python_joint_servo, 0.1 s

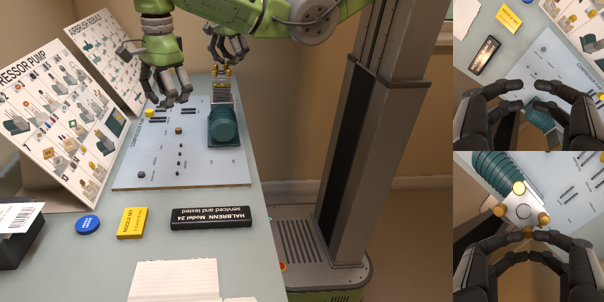R joints -29 -48 86 66 121 144 -167, 334 -70 1000, -8 -9 -99, 74 -67 0, 11, tips 18 -13 131, 18 14 131, -18 7 131, -18 -7 131. L joints 6 -10 55 67 120 147 -115, 491 238 1007, 0 0 -100, 65 -76 0, 15, tips 19 15 131, 18 -16 131, -18 -15 130, -18 15 130. Torso joints 847. Base. Camera 390 846 1278, -4 -83 -55, -100 5 0
right.servo_j([-0.503, -0.839, 1.502, 1.153, 2.107, 2.506, -2.907])
right.gripper.move(0.011)
right.move_thumb(0.018, -0.013, 0.131)
right.move_index(0.018, 0.014, 0.131)
right.move_middle(-0.018, 0.007, 0.131)
right.move_ring(-0.018, -0.007, 0.131)
left.servo_j([0.098, -0.177, 0.967, 1.175, 2.098, 2.574, -2.007])
left.gripper.move(0.015)
left.move_thumb(0.019, 0.015, 0.131)
left.move_index(0.018, -0.016, 0.131)
left.move_middle(-0.018, -0.015, 0.130)
left.move_ring(-0.018, 0.015, 0.130)
torso.move(0.847)
base.move(0.000, 0.000, 0.000)

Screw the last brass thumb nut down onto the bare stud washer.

right.servo_j([-0.493, -0.808, 1.455, 1.189, 2.094, 2.564, -2.693])
right.gripper.move(0.000)
right.move_thumb(0.018, -0.010, 0.130)
right.move_index(0.018, 0.009, 0.129)
right.move_middle(-0.018, 0.004, 0.129)
right.move_ring(-0.018, -0.005, 0.129)
left.servo_j([0.099, -0.178, 0.968, 1.174, 2.097, 2.575, -2.008])
